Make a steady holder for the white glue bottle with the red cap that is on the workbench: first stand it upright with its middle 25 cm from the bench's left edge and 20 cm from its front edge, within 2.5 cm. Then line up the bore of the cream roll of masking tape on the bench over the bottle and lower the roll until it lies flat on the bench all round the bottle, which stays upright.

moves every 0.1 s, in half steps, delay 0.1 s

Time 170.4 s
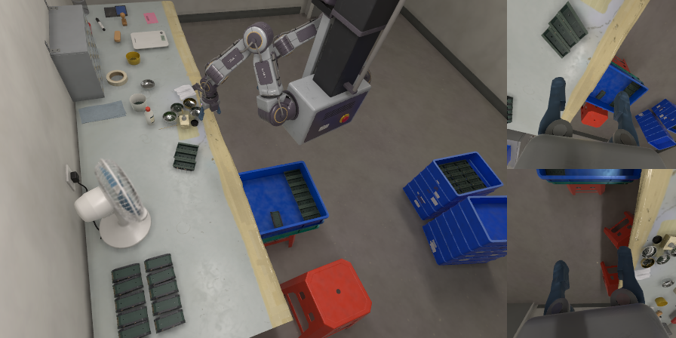C556 R548749531500600500417500445072e599666544 L486754480500600500583500555072e525651477

B544464572
B546462575
B548461578
B550460580
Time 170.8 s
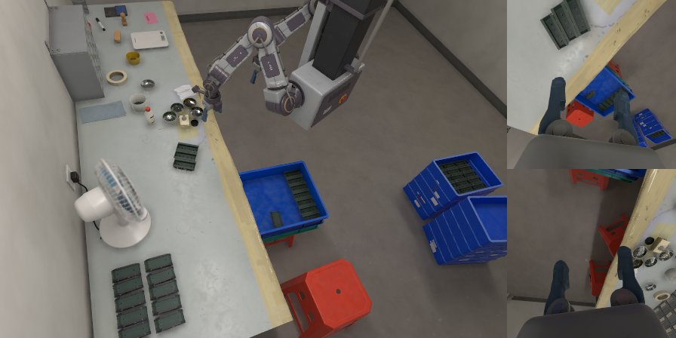C556 R538749544500600500430500428072e586666567 L488754480500600500570500572072e527651486

B551459582
B552457584
B553457586
B554457587
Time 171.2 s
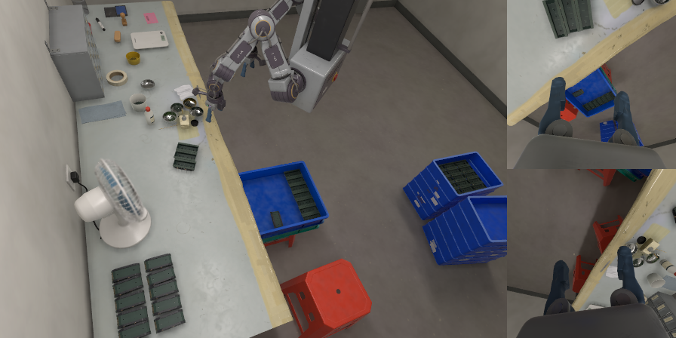C556 R524749555500600500450500413072e564666589 L491754481500600500550500586072e527651496

B554457587
B553457586
B552457585
B552458584
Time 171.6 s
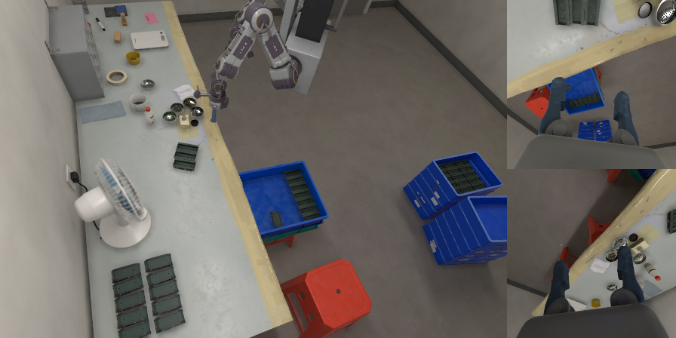C556 R507749563500600500474500403072e537666605 L493754483500600500526500596072e525651506

B551459583
B550460581
B548460578
B546462575
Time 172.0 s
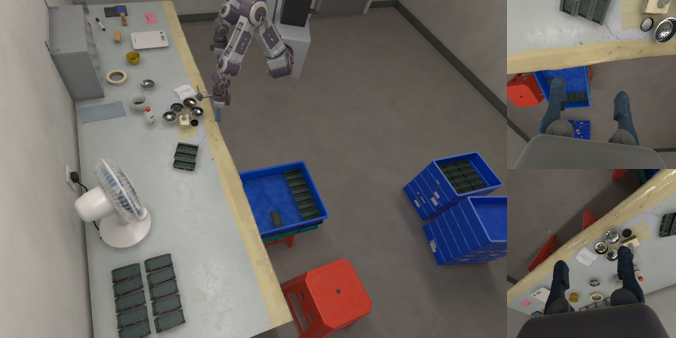C556 R489749565500600500498500400072e507666614 L495754484500600500502500600072e520651515

B544464572
B541465568
B539467564
B536470559
